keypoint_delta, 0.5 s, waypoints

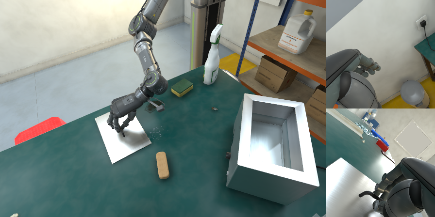R -238 601 444, -39 91 -9, -81 -39 -43, 2, tips 18 46 147, 29 64 149, 7 66 149, -12 49 69, -25 48 62. L 654 213 589, 0 100 0, -48 0 88, 114, tips 18 13 147, 25 -124 148, 5 -124 149, -15 -125 145, -33 -123 122. Camera 629, -7 75 66, 100 9 0

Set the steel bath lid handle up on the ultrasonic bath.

R507441499497497495505501497t501509497i499496499m500495498r499503497l500501499 L500500500500500500500500500
